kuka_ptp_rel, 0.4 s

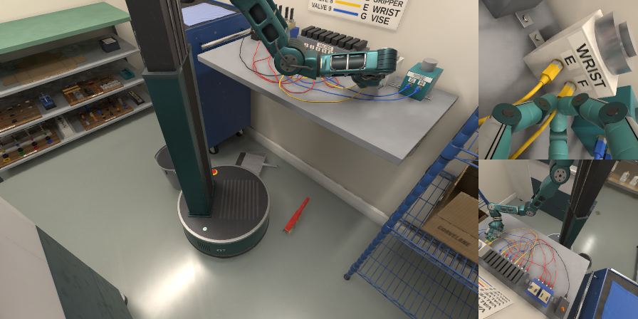R joints 11 30 68 50 -105 -4, 627 81 928, 63 61 -47, 77 -46 44, 1, tips 0 -9 154, 7 4 149, -8 5 154. Torso joints 709. Base. Camera 161 -794 1391, -5 69 -72, 100 4 -3

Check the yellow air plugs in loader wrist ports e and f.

PTP_REL {A1 0.38, A2 -0.31, A3 0.80, A4 0.13, A5 -0.58, A6 0.13}
GRIP(6.7)
SET_thumb({thumb_x 0.0, thumb_y -15.3, thumb_z 2.5})
SET_index({index_x 7.9, index_y 5.4, index_z 2.6})
SET_middle({middle_x -15.7, middle_y 9.1, middle_z 3.6})
